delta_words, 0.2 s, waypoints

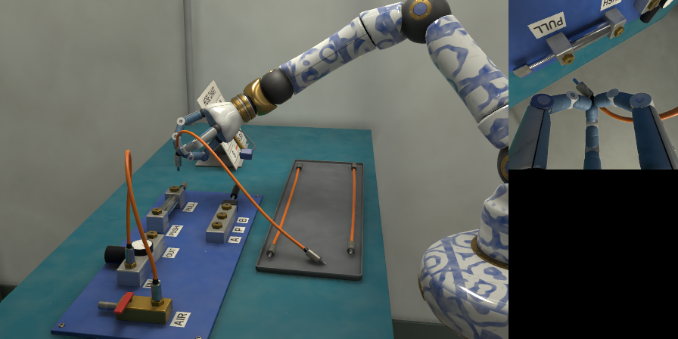R -161 366 1143, -83 46 -30, -30 -84 -46, 3, tips 0 -12 131, 12 3 134, -4 0 134. Base. Camera 497, 0 34 94, 100 0 0

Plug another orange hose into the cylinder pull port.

R left 7 down 10 near 3 tipaway 0 close 3t500501500i491498495m508498495 B500500500
